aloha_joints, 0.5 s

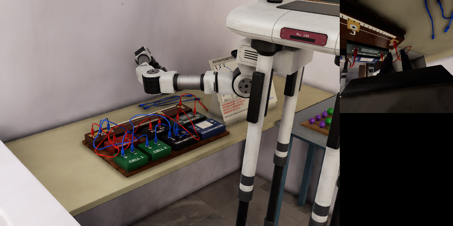R joints -29 82 87 76 61 95 -85, 733 -180 930, -48 -36 -80, 59 -81 1, 23. Torso joints 671. Base. Camera -393 1315 1676, 54 -72 -42, -79 -61 3
[-0.503, 1.438, 1.515, 1.331, 1.065, 1.651, -1.483, 0.21, 0.671, 0.000, 0.000, 0.000]

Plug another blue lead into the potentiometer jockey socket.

[-0.254, 1.572, 1.581, 1.302, 1.326, 1.672, -1.086, 0.41, 0.671, 0.000, 0.000, 0.000]
